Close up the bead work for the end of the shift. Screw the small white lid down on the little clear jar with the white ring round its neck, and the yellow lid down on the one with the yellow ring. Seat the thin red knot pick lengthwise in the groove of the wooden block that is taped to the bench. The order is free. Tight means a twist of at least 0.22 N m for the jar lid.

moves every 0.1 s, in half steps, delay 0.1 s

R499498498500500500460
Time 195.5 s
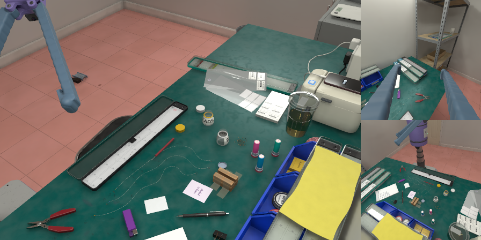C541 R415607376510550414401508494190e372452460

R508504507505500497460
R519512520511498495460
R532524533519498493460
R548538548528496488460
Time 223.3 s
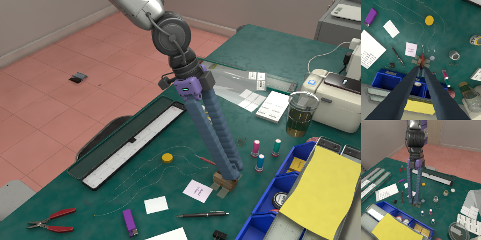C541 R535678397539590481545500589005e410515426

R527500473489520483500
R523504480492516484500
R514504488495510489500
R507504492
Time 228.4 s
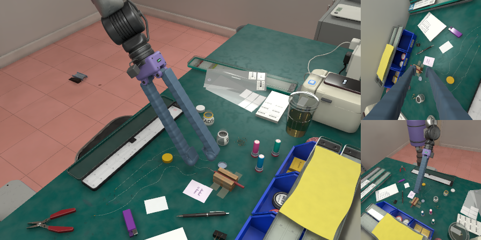C541 R511673408548580463420557519046e404497444

R447498528464430531500
R445498529464428531500
R446500531466428530500
R445504529468430529500
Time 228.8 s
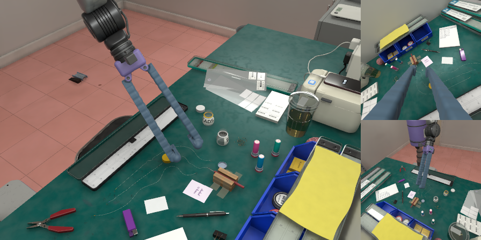C541 R500673415550580467416535459046e402491446

R449510528467432528500
R456516524469434524500
R467524519477448520500
R481530507488472512500
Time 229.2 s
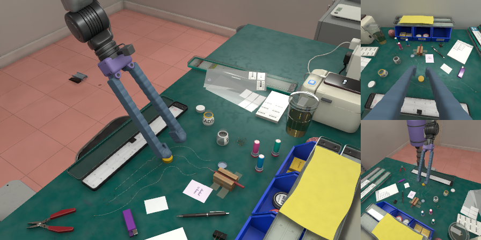C541 R491675420550582471441508420046e400488448

R493526504498490505500
R498514501501496502500
R499506498
R499500498
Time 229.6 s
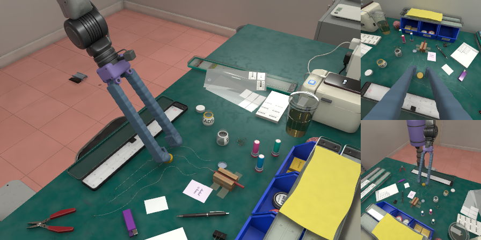C541 R488681421549583474452500412046e401491447

hold
hold
R498508501
R496520502
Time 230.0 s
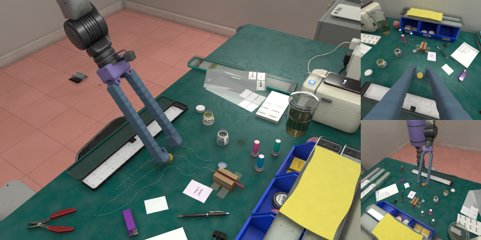C541 R488681421549583474452501412046e402491447

R498524501
R497520499499500498500
R497516499
R500512500
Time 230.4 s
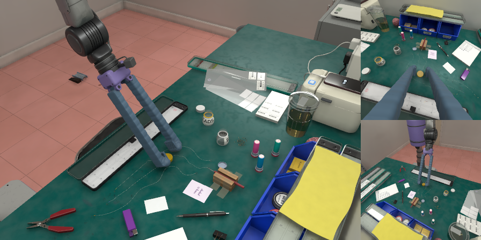C541 R488687421549583474452500412046e404496447

hold
hold
hold
R499498498500500500482
hold
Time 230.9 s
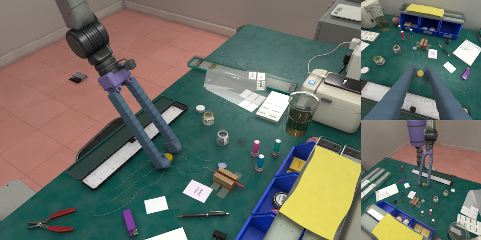C541 R488688422549583473452500412046e404497448

hold
hold
hold
R502498499500500500495
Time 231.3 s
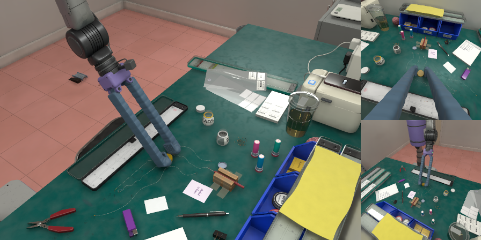C541 R488688422549583473452500412032e404497448

hold
hold
hold
hold
hold
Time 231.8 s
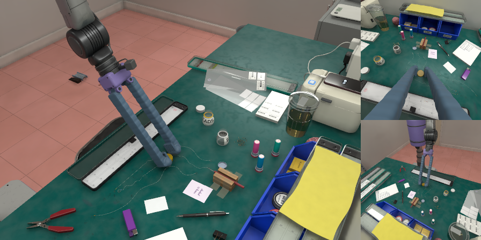C541 R488688421549583473452500412032e404497448

R500500500
hold
hold
R504486507500498500500
R509474518497498499500
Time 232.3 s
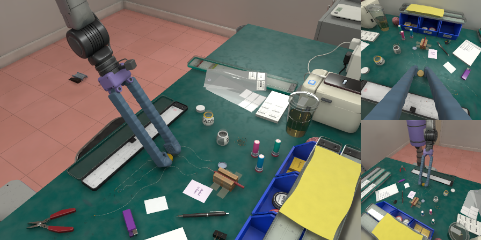C541 R488688421549583473452500412032e404497448

R520468539495494498500
R531470563491492500500
R536474578491492500500
R539474583493490499500
